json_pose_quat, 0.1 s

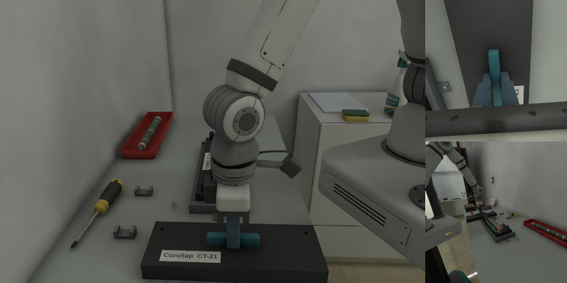R 43 477 49, 0 0 -100, -89 45 0, 13. Base. Camera -323 661 422, 84 -35 -43, -39 -92 -2
{"arm": {"position": [0.043, 0.477, 0.049], "rotation": [0.002, 0.524, -0.852, 0.001], "gripper": 0.013}, "base": [0.000, 0.000, 0.000]}

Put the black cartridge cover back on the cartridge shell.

{"arm": {"position": [0.043, 0.477, 0.054], "rotation": [0.003, 0.524, -0.852, 0.001], "gripper": 0.000}}
